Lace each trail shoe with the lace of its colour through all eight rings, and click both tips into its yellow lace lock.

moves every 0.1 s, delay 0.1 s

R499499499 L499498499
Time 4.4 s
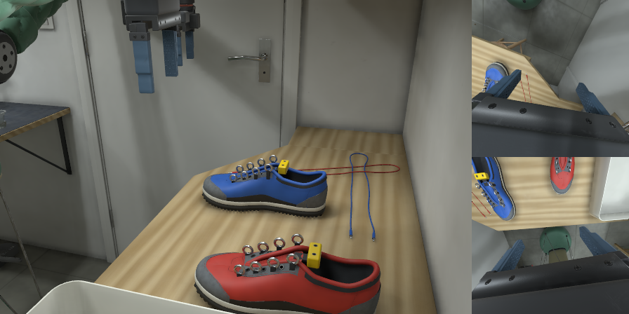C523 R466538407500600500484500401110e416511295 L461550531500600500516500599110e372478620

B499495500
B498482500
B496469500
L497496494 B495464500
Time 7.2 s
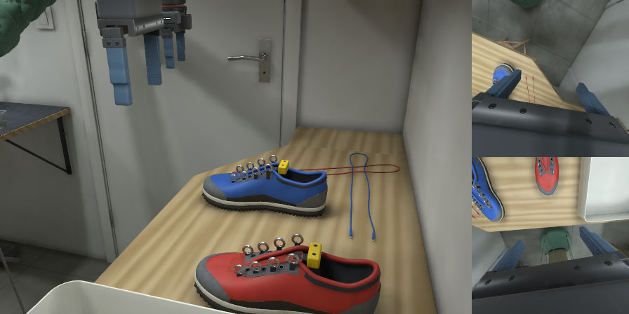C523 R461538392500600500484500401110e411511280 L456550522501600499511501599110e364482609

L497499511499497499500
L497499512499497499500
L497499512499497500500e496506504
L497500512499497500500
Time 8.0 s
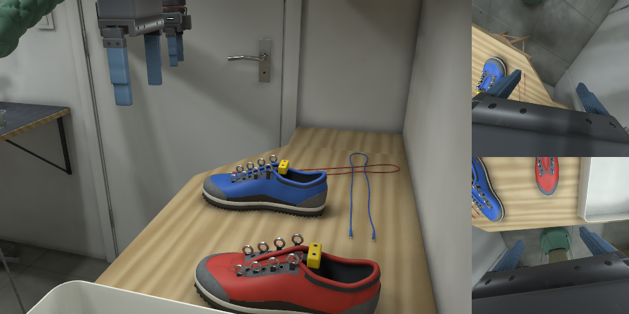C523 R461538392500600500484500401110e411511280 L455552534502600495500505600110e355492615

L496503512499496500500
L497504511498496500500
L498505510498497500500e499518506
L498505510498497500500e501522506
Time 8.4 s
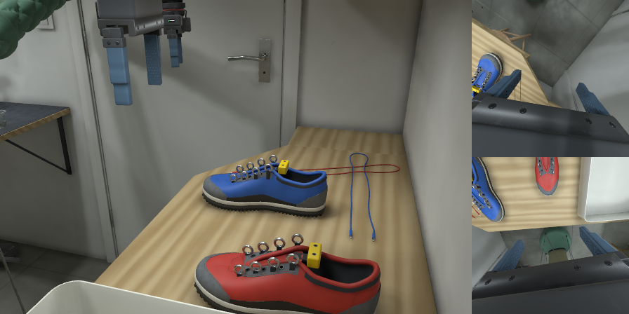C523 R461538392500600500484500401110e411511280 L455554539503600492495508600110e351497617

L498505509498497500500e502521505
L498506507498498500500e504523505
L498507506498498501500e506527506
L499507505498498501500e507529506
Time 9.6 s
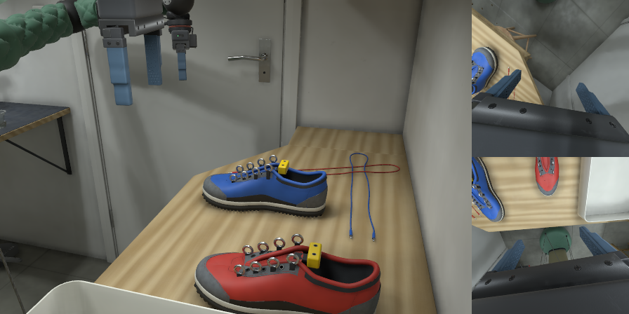C523 R461538392500600500484500401110e411511280 L457565543502599483488517598110e352524623

L505506493499501501500e520524499
L505505491e521522498
L506504490500501500500e521521497
L506504490500501501500
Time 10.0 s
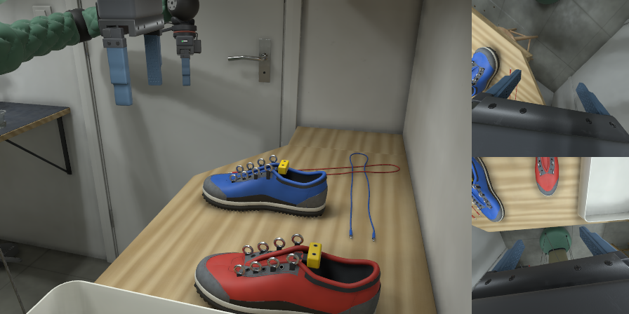C523 R461538392500600500484500401110e411511280 L460568540500598482489518598110e357532623

L507504489500502501500
L507502489e522516495
Re502500503 L507501489500501500500e521511495
L507501488501502500500e522511496
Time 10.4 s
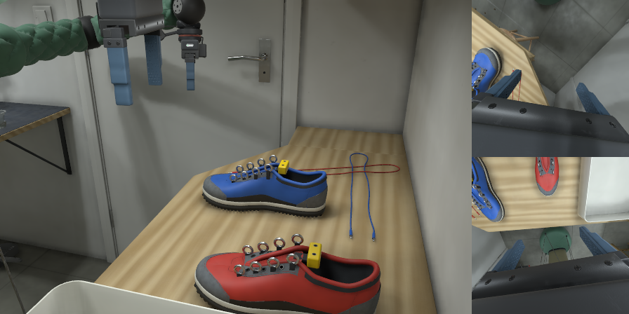C523 R461538392500600500484500401110e411511280 L464570536498598482490518598110e365538621

L508499485e528512493
L510498483502503500500e530509493
L508499486502503500500e525506493
L507498488502502500500e522504494
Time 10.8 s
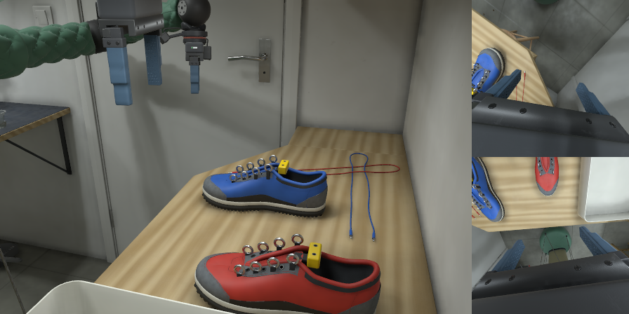C523 R461538392500600500484500401110e411511280 L467571530498599484494516598110e373541619

L506497488502502500500e521503494
L506496488502502499500e520501494
L506496488502502499500e520502493
L505496489502502500500e520501493
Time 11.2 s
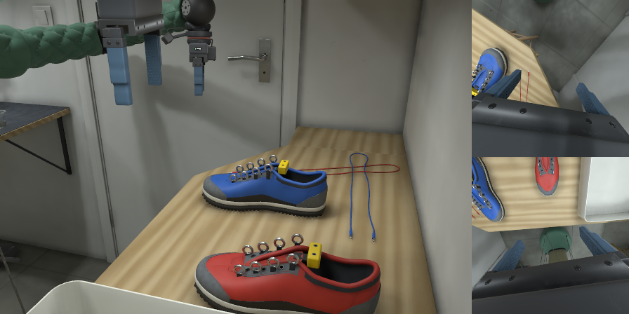C523 R461538392500600500484500401110e411510280 L471570525498599486497513599110e380541617

L506495489503501500500e521498493
L506495489503501499500e519497493
L505495491503502499500e517497494
L504494492e517497493
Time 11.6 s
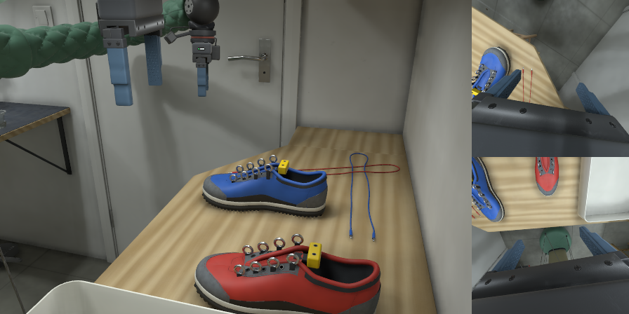C523 R461538392500600500484500401110e411511280 L474569521498600491499509600110e387540614

L503495492502501500500e517498493
Re503502503 L503495492503501499500e516496493
L503495492503501499500e514494493
L503494493502501499500e515496492
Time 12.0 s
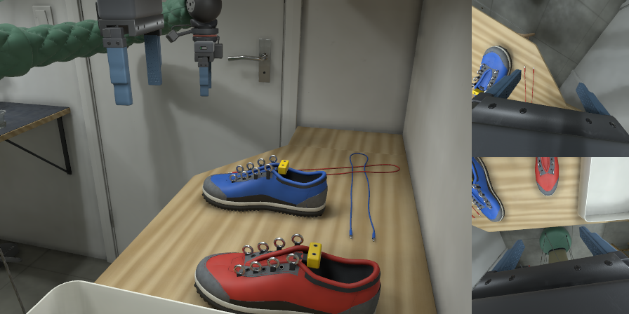C523 R461538392500600500484500401110e411510280 L476568518499600494501506600110e391538612

L503494494502501499500e513496493
L502495495502501499500e511495494
L501496495502501500500
L501496496502501500500
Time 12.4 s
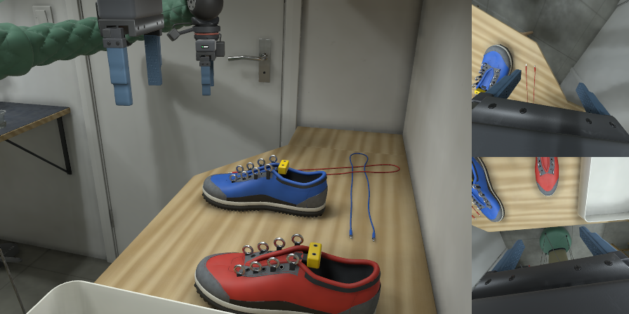C523 R461538392500600500484500401110e411510280 L477566516499600497503503600110e395535610

L501496497
L500496497501500499500
L500496497e508496495
hold
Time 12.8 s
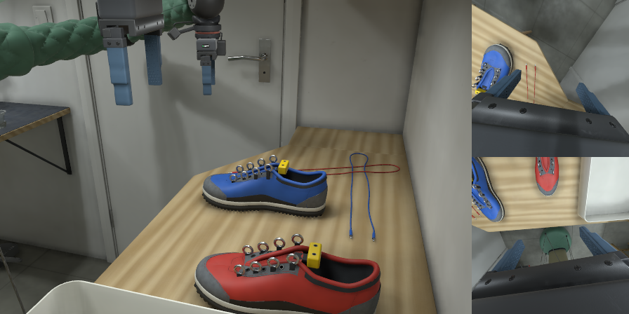C523 R461538392500600500484500401110e411510280 L478565514500600499503501600110e397535609

hold
hold
L499498499
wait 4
L498497498
L498496497
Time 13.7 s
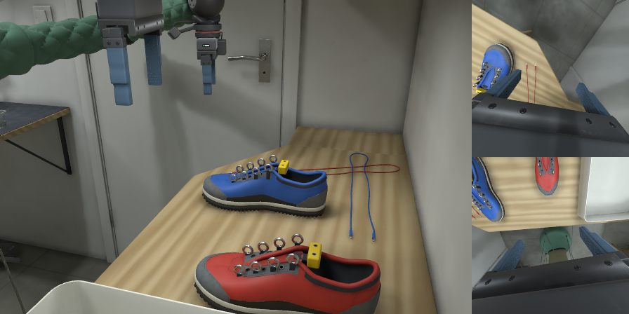C523 R461538392500600500484500401110e411510280 L478565514500600499503501600110e397534609

L498497498
hold
hold
R498499501501500500500 L501498499501501499500
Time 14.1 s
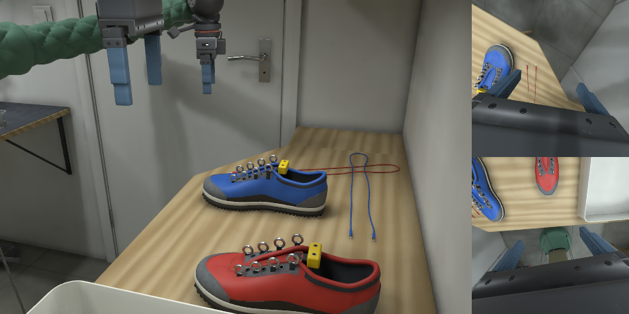C523 R461538392500600500484500401110e411510280 L478565514500600499503501600110e398534608

R496501512505501503500 L512498498500502495500
R493503528511503506500 L528498496498503489500
R489505549520505510500 L550497495497506481500
R486503566527508515500 L567494495497509473500e512501493
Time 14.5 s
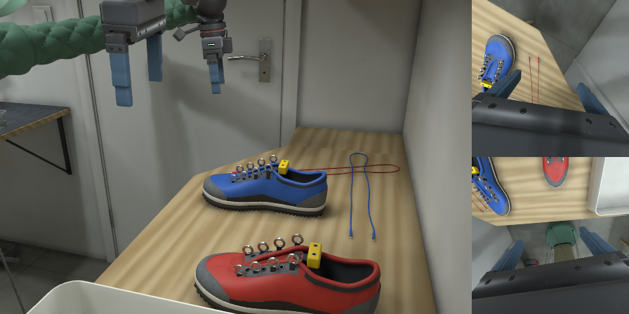C523 R459539401494599512481511402110e413513282 L487564513512599497507502600110e399534608

R484497573530510520500 L575489496499512469500
R483489574531512523500e523546524 L576481497501514466500
R486480569531514525500e520547524 L574475497504515465500
R490473564529515528500e518549525 L571467497507517463500e509501495
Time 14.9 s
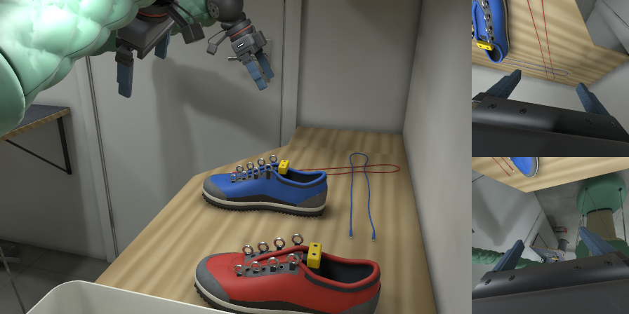C523 R454537433472579555457542420110e423529290 L520560511553584490526496597110e403535605

R496467557527515530500e516547526 L565462496511518463500e513506492
R501464550526516531500e513547525 L556461495514518464500e514510493
R509462542524516532500e510544524 L546460491516518464500e511507491
R516462536522516534500 L537458488518518464500
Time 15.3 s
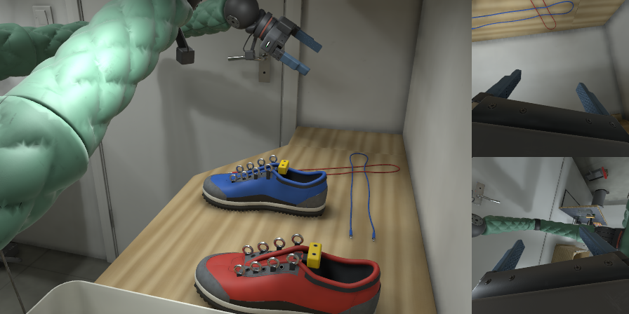C523 R454523457464535586423540451110e429547300 L547545509585549481540462584110e407536603

R522462529520516535500 L527459486520518466500
R528466524518516536500 L518462482522518467500
R534471517516515536500 L509466479523518469500
R539475513516515537500 L502470475524518469500
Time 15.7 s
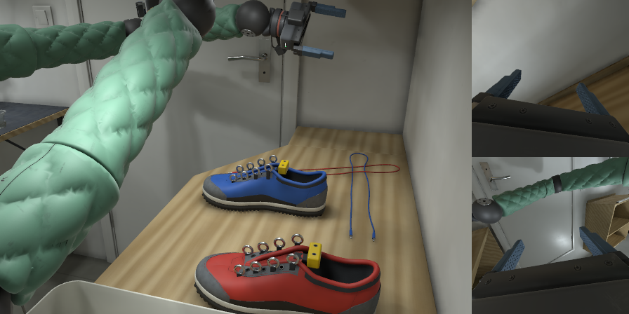C523 R465509469478493597402503479110e432561308 L558529502593512465530423556110e410538601

R543482508514515538500 L495475474525518470500
R546489504513515539500 L489481472526518470500
R547497500512515538500 L484487471526518471500
R547505498510514538500 L479495470526518473500
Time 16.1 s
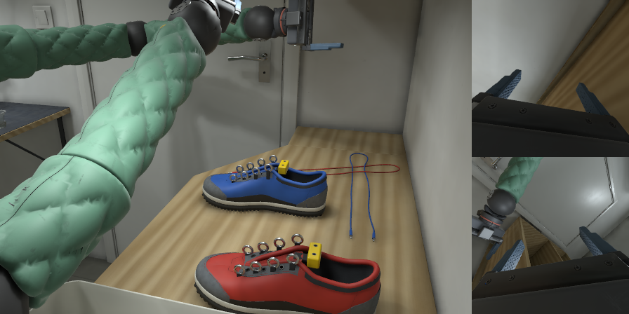C523 R485503473511469595413452494110e433564312 L556520491580489441499401517110e412540600

R548513494509514540500 L475500471527518473500
R545519492508514540500 L472507473527518473500
R542528489507515540500e503470499 L468514474528520474500
R537534487505515539500e502467498 L467519477527520476460
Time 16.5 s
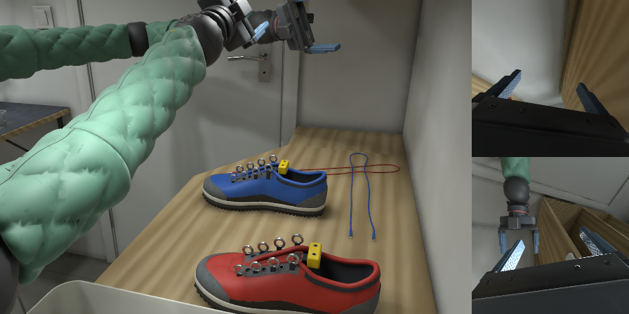C523 R505510470547474584454411498110e434554310 L545522479555490417458411483110e413541599

R531541485503515540500e502462499 L466524482527520476460e507501495
R524542484502514537500e501463500 L468527487526519478460e506499496
R513526489501509523500e501477502 L480516493517512487460
R503507495 L492504497506504496460
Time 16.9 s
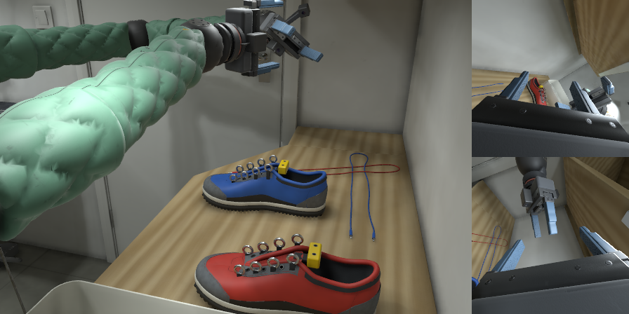C523 R518527465570502571507400496110e434539308 L532533473530510405426440470072e413539599

L498499498501501500472
R499498499499500500500
L499497499500500500500
hold
